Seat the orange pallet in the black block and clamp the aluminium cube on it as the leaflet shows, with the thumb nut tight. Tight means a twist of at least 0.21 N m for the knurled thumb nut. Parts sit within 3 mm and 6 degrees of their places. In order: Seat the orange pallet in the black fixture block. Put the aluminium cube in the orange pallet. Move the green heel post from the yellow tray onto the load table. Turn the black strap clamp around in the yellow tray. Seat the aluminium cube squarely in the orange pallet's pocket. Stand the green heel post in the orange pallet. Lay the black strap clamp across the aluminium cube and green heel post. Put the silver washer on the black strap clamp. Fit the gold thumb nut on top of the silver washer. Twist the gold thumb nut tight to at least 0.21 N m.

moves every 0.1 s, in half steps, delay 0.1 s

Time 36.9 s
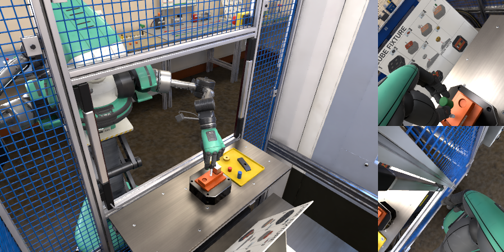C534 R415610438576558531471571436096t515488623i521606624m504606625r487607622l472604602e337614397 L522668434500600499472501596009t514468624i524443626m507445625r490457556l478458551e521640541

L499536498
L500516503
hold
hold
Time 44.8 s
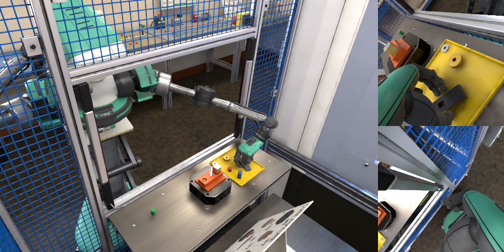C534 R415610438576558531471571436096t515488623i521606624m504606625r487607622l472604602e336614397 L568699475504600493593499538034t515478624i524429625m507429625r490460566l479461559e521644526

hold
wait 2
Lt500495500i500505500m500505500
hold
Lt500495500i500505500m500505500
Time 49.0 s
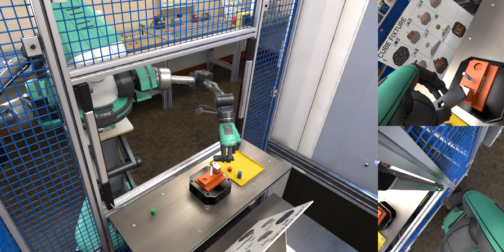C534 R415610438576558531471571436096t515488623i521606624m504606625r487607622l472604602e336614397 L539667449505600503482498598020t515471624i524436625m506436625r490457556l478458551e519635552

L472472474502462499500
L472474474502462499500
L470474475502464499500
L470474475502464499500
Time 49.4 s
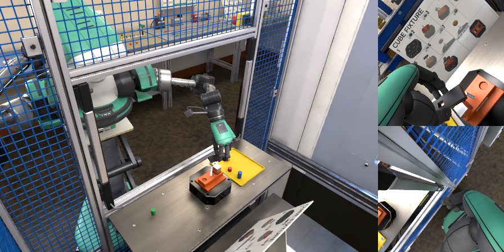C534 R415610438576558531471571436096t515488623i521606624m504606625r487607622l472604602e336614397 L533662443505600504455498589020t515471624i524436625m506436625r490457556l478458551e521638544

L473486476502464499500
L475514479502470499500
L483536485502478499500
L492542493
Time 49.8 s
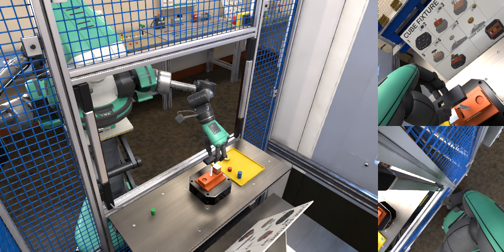C534 R415610438576558531471571436096t515488623i521606624m504606625r487607622l472604602e336614397 L528660438505600506434498575020t515471624i524436625m506436625r490457556l478458551e522640534

L497534500
L498516501
hold
hold
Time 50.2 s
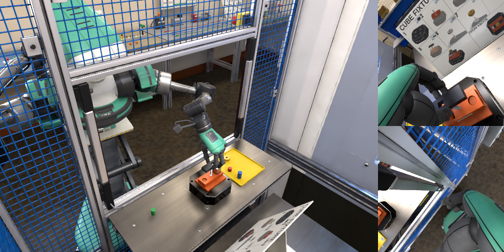C534 R415610438576558531471571436096t515488623i521606624m504606625r487607622l472604602e336614397 L527667437505600507431498572020t515471624i524436625m506436625r490457556l478458551e521643533

L498500501499500498500
L498502501
L497502502496498498500
L496502501496498498500
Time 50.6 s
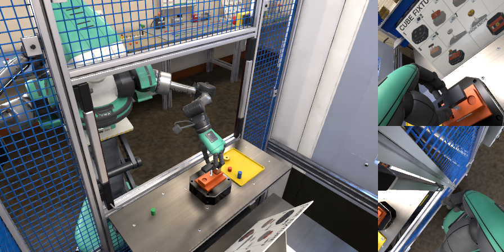C534 R415610438576558531471571436096t515488623i521606624m504606625r487607622l472604602e336614397 L526668437505600506431499572020t515471624i524436625m506436625r490457556l478458551e521643533

L496504501498498497500
L498504501
L498502501
L500502500t503473491i497515495r500499500
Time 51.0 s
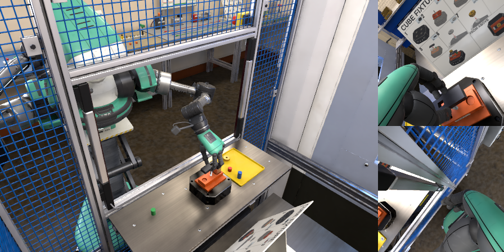C534 R415610438576558531471571436096t515488623i521606624m504606625r487607622l472604602e336614397 L526669437507600504430502571020t515471624i524436625m506436625r490457556l478458551e521643534

L500504500
L500506500
L498508501
L498508501
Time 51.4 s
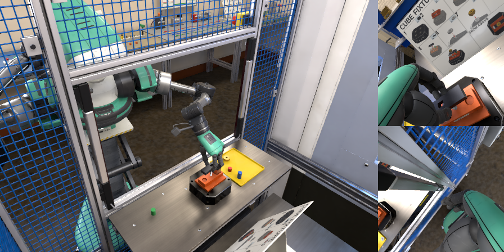C534 R415610438576558531471571436096t515488623i521606624m504606625r487607622l472604602e336614397 L526670437507600505430502571020t514471624i522436625m505436625r490457556l478458551e521644534

L500508500
L500510500
L498510501e501496504
L498508501
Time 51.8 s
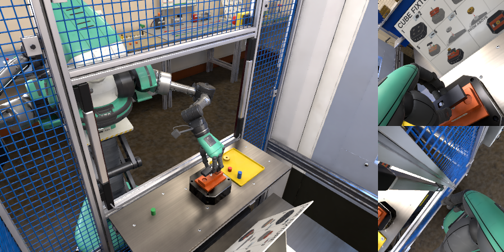C534 R415610438576558531471571436096t515488623i521606624m504606625r487607622l472604602e336614397 L526673437507600505430502571020t514471624i522436625m505436625r490457556l478458551e521644535

L500508500
L500510500
L498508501
L498506501
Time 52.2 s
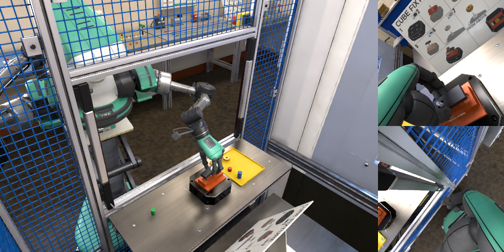C534 R415610438576558531471571436096t515488623i521606624m504606625r487607622l472604602e336614397 L526675437507600505430502571020t515471624i522436625m505436625r490457556l478458551e521644536

hold
L500498500
hold
Lt502473490
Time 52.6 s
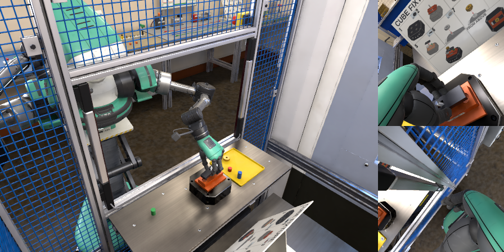C534 R415610438576558531471571436096t515488623i521606624m504606625r487607622l472604602e336614397 L526675437507600505430502571020t515471624i522436625m505436625r490457556l478458551e521644536

Lm500512496
hold
hold
L501488502
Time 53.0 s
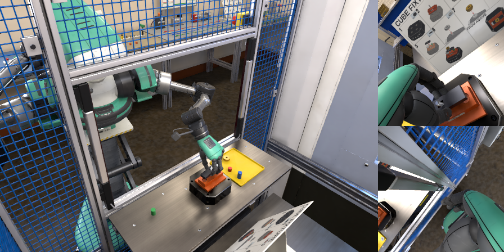C534 R415610438576558531471571436096t515488623i521606624m504606625r487607622l472604602e336614397 L526675437507600505430502571020t514471624i522436625m506436625r490457556l478458551e521644536

L501476502
L500470500
L497470500
L498474501498500501500
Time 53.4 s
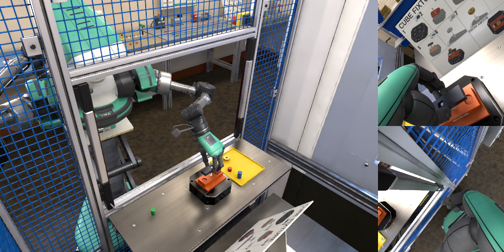C534 R415610438576558531471571436096t515488623i521606624m504606625r487607622l472604602e336614397 L526671437507600504430502571020t514471624i522436625m506436625r490457556l478458551e521643535

L500480500
L501488502497500502500
Lm500513494
L501500502497502502500
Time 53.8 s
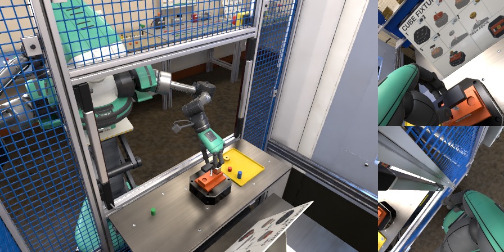C534 R415610438576558531471571436096t515488623i521606624m504606625r487607622l472604602e336614397 L526668438505600503430502571020t514471624i522436625m506436625r490457556l478458551e521642535

L500500500495502504500
L501500502495500504500
L500500503495500504500
L500500503
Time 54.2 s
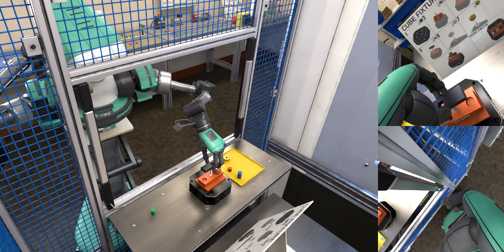C534 R415610438576558531471571436096t515488623i521606624m504606625r487607622l472604602e336614397 L526668438503600500430502572020t514471624i523436625m507436625r490457556l478458551e521642537

L501500502496502501500
L501500502494502502500
hold
L500498500498500501500
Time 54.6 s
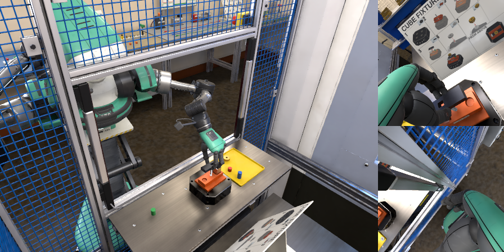C534 R415610438576558531471571436096t515488623i521606624m504606625r487607622l472604602e336614397 L526669438502600497431503572020t514471624i523436625m507436625r490457556l478458551e521642539

hold
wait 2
L498498501502500499500
L497500500505498496500
L498500497506498495500
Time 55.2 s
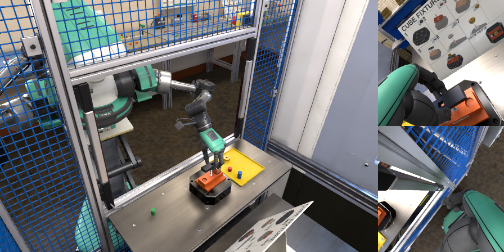C534 R415610438576558531471571436096t515488623i521606624m504606625r487607622l472604602e336614397 L526668438502600497431503572020t514471624i523436625m507436625r490457556l478458551e521642539

L499500498508498494500
L499500498506498495500
L500502500
L500504500
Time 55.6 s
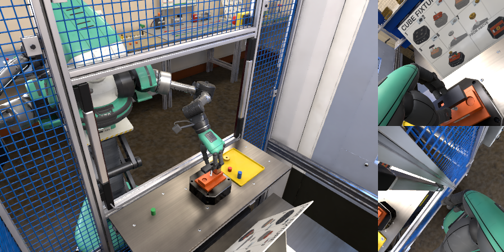C534 R415610438576558531471571436096t515488623i521606624m504606625r487607622l472604602e336614397 L526669437505600502430503571020t514471624i523436625m507436625r490457556l478458551e521643536

hold
L498504501
L498506501t504473490i499514495
L498508501
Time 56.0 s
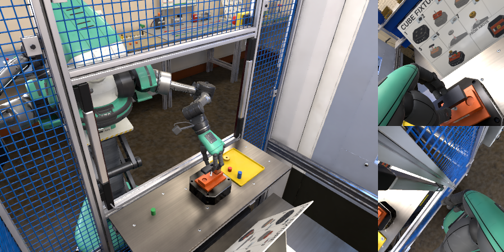C534 R415610438576558531471571436096t515488623i521606624m504606625r487607622l472604602e336614397 L526670437506600502430502571020t514471624i523436625m507436625r490457556l478458551e521643536

L500508500
L500510500
L500510500
L500510500
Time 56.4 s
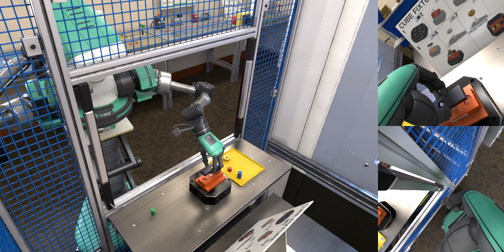C534 R415610438576558531471571436096t515488623i521606624m504606625r487607622l472604602e336614397 L526672437506600502430502571020t514471624i524436625m507436625r490457556l478458551e521644536

L500508500
L498508501
L498508501
L500508500
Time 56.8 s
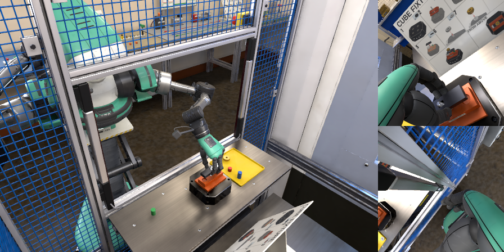C534 R415610438576558531471571436096t515488623i521606624m504606625r487607622l472604602e336614397 L526675437506600502430502571020t515471624i524436625m507436625r490457556l478458551e520644537

L500508500
L500498500
hold
hold
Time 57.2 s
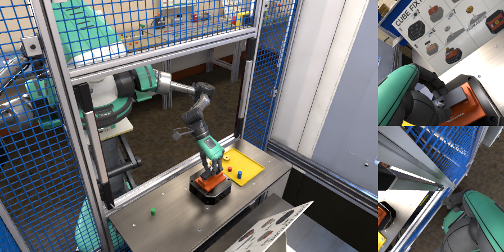C534 R415610438576558531471571436096t515488623i521606624m504606625r487607622l472604602e336614397 L526675437506600502430502571020t515471624i524436625m507436625r490457556l478458551e520645537

hold
hold
hold
L500488503
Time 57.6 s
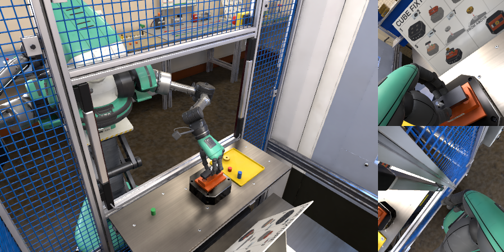C534 R415610438576558531471571436096t515488623i521606624m504606625r487607622l472604602e336614397 L526675437506600502430502571020t515472624i524436625m507436625r490457556l478458551e520645537

L500476503
L500470500
L500472500
L500476500
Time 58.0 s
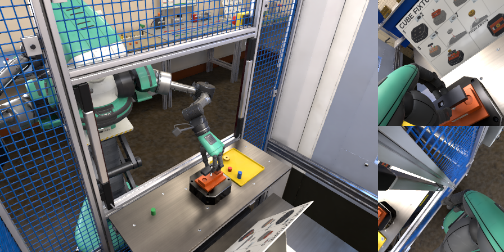C534 R415610438576558531471571436096t515488623i521606624m504606625r487607622l472604602e336614397 L526671437506600502430503571020t515471624i524437625m507436625r490457556l478458551e521644536

L500480500498500501500
L500486500497500502500
L501494502497500502500
L501500502497500502500
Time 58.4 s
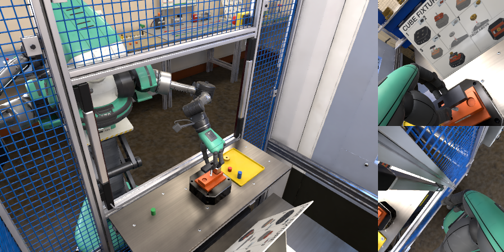C534 R415610438576558531471571436096t515488623i521606624m504606625r487607622l472604602e336614397 L526668437504600501430503571020t515471624i524437625m507436625r490457556l478458551e521643536

L501500502495500504500
L500500503495500504500
L500502503497500502500
L501500502497500502500
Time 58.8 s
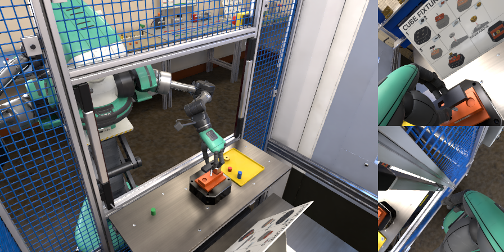C534 R415610438576558531471571436096t515488623i521606624m504606625r487607622l472604602e336614397 L526668438502600498430503571020t515471624i524437625m507436625r490457556l478458551e521643538

L501500502495500504500
L501500502495500504500
L500500500497500502500
hold
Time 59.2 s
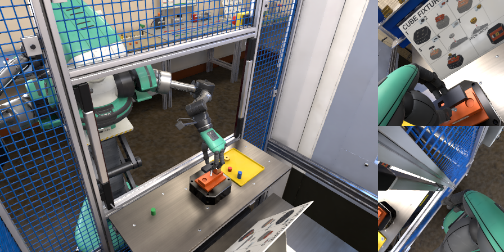C534 R415610438576558531471571436096t515488623i521606624m504606625r487607622l472604602e336614397 L527669438500600495430503571020t515471624i524437625m507436625r490457556l478458551e520643540

hold
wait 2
L498500501502504499500
hold
L500502500502502499500
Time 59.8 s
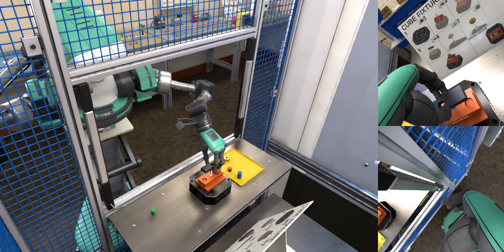C534 R415610438576558531471571436096t515488623i521606624m504606625r487607622l472604602e336614397 L526669438500600495431503572020t515471624i524437625m507436625r490457556l478458551e520643540

L500502500
L500502500
L498504501
L498506501
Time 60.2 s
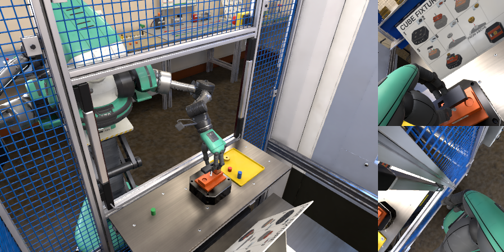C534 R415610438576558531471571436096t515488623i521606624m504606625r487607622l472604602e336614397 L526670438500600496431503572020t515471624i524437625m507436625r490457556l478458551e520643540

L500508500
L500508500
L500508500
L498508501t504472490
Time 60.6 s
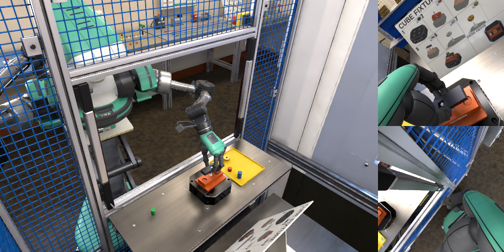C534 R415610438576558531471571436096t515488623i521606624m504606625r487607622l472604602e336614397 L526672438500600496431503572020t515471624i524437625m507436625r490457556l478458551e520643541

L498510501
L500510500
L500510500
L500508500
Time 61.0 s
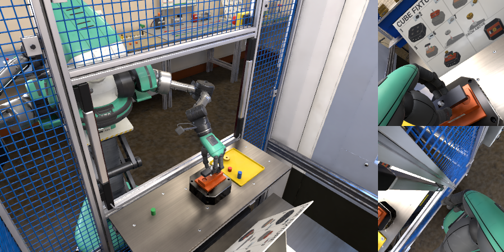C534 R415610438576558531471571436096t515488623i521606624m504606625r487607622l472604602e336614397 L526674438500600496431503572020t515471624i524436625m507436625r490457556l478458551e520644541

L498508501
L500498500
hold
hold
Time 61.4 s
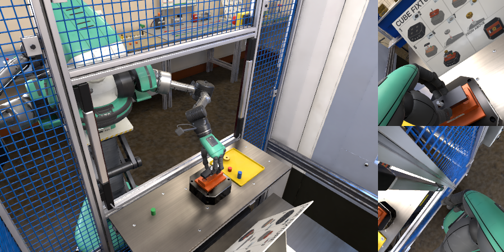C534 R415610438576558531471571436096t515488623i521606624m504606625r487607622l472604602e336614397 L526675438501600496431503572020t515472624i524436625m507436625r490457556l478458551e520644541

hold
hold
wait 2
L498504501
L498508501
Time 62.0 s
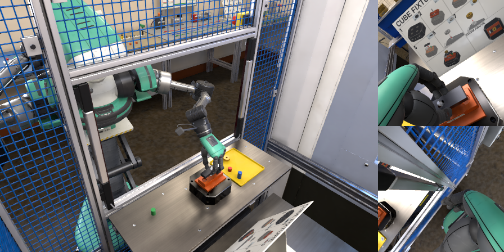C534 R415610438576558531471571436096t515488623i521606624m504606625r487607622l472604602e336614397 L526675438500600496431503572020t515472624i524436625m507436625r490457556l478458551e520644541

L500508500
L501506502
Lm499511496
hold
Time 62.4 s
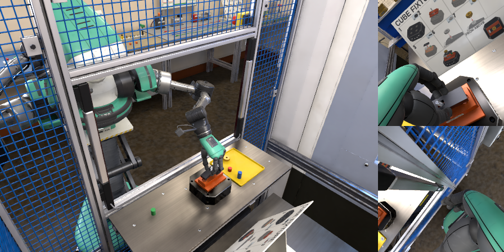C534 R415610438576558531471571436096t515488623i521606624m504606625r487607622l472604602e336614397 L526676438501600496431503572020t515472624i524436625m507436624r490457556l478458551e520645541

hold
L500482500
L500462500
L501448502
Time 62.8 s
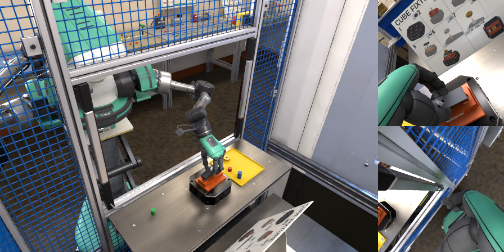C534 R415610438576558531471571436096t515488623i521606624m504606625r487607622l472604602e336614397 L526675438500600497431503572020t515471624i523436625m506436625r490457556l478458551e520644541

L507448505498502501500
L527464522494502505500
L554486542490500510500
L577504559486500514500
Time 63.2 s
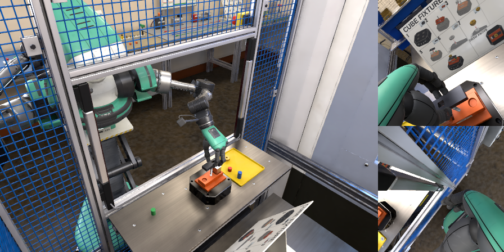C534 R415610438576558531471571436096t515488623i521606624m504606625r487607622l472604602e336614397 L529666439499600494432503573020t515471624i524436625m506436625r490457556l478458551e520641543

L589512567484500512500
L590522569487500510500
L586534567491500507500
L583546562
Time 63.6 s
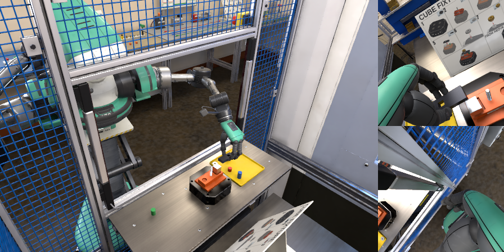C534 R415610438576558531471571436096t515488623i521606624m504606625r487607622l472604602e336614397 L546669452490598485431504573020t515471624i523436625m506436625r490457556l478458551e517632560

L578554560498498501500
L573560557
L568562553
L548564538
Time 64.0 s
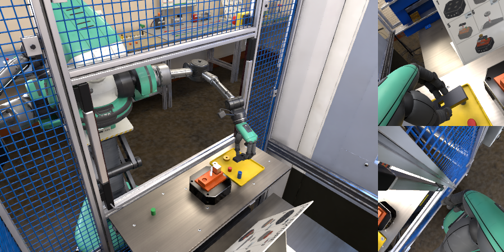C534 R415610438576558531471571436096t515488623i521606624m504606625r487607622l472604602e336614397 L563680465488598483431504572020t515471624i524436625m506436625r490457556l478458551e514627566

L529564523
L510556510
L502544503
L500522500
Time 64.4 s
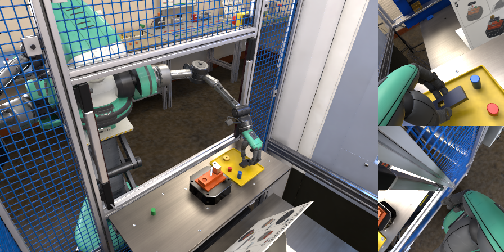C534 R415610438576558531471571436096t515488623i521606624m504606625r487607622l472604602e336614397 L570693471488598483431504572020t515471624i523436625m506436625r490457556l478458551e514630566

L498508501
hold
hold
L500496500
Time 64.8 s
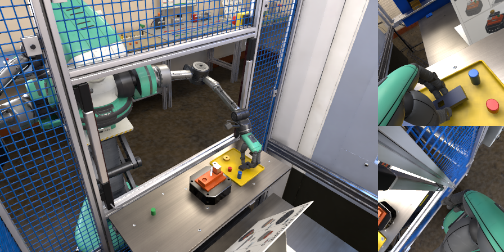C534 R415610438576558531471571436096t515488623i521606624m504606625r487607622l472604602e336614397 L570697471488598483431504572020t515471624i523436625m506436625r490457556l478458551e514631565

hold
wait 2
L499500498502500499500t502473490
hold
L498498501502500499500
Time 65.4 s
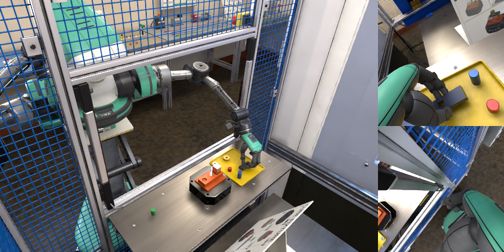C534 R415610438576558531471571436096t515488623i521606624m504606625r487607622l472604602e336614397 L570697471488598483431504572020t515471624i523436625m506436625r490457556l478458551e514631565

L498498501500500497500
L500498500500500497500
L499500498502500499500
L499498498502500499500
